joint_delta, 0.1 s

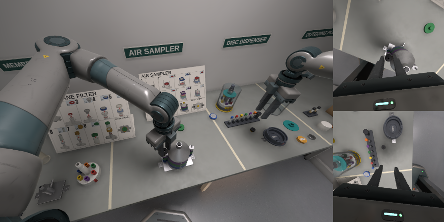R joints 105 57 -111 98 -83 81 -56, 606 -399 215, 0 1 -100, -100 -9 0, 42. L joints 96 20 -107 132 84 -75 165, 398 44 150, 0 0 -100, 80 -60 0, 31. Torso joints 750. Base. Camera 136 7 676, 68 7 -73, 11 -99 0

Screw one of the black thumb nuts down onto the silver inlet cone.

L500500500500500500514500 B500500500
